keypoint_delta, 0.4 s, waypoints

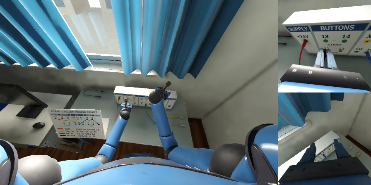R 200 574 457, 49 57 66, 80 1 -60, 60. L -120 794 487, -6 55 83, 96 26 -11, 11. Base. Camera 939, 0 79 61, 100 0 0

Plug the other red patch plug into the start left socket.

R500500500 L500499505490497501511503498 B500500500
